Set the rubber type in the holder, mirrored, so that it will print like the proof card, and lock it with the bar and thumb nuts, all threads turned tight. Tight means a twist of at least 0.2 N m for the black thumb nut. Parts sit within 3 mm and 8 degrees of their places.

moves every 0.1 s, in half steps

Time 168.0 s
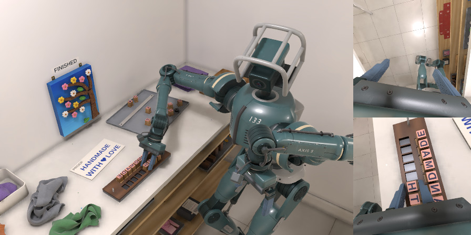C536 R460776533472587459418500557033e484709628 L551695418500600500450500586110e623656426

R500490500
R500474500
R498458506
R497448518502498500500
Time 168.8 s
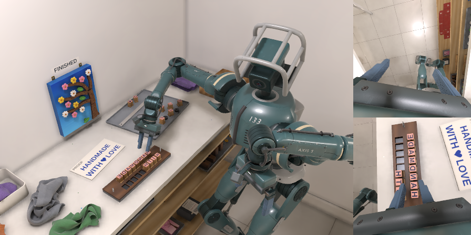C536 R456762551481590461410500543033e494705640 L551695418500600500450500586110e623656426

R470496627520452493500
R470500627520450493500
R472500629522448495500
R470500631522448497500
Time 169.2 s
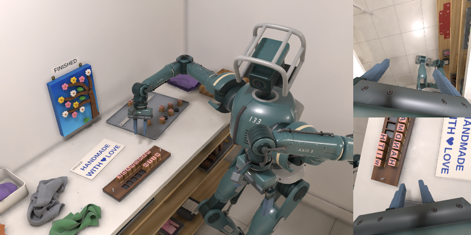C536 R449762578498596471400500508033e503706647 L551695418500600500450500586110e623656426

R468500631522450501500e514508510
R466500631524450503500
R466498631524450503500
R464498631522450505500
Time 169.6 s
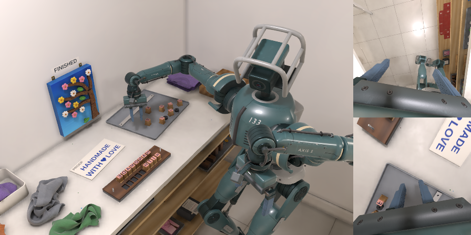C536 R442761606504599486404500472033e506707649 L551694418500600500450500586110e623657426

R464500631522450507500
R462498631522450511500
R460498631520448513500
R460498631518450513500
